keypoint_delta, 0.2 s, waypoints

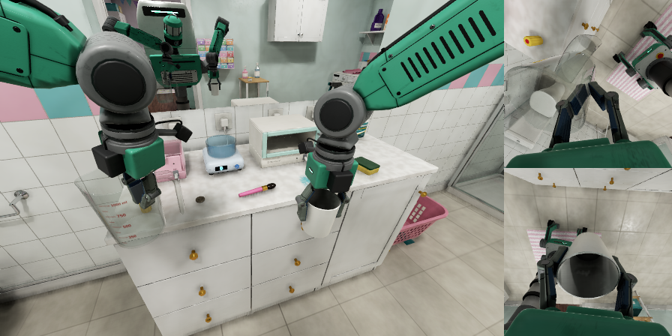R 144 303 314, 0 100 0, 99 0 14, 66. L -195 240 283, -19 97 11, 85 22 -48, 6. Base. Head -8 31. Camera 559, 0 52 85, 100 -1 0

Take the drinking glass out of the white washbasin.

R504499498509500502490500499 L505498498493498503503501497 B584439441
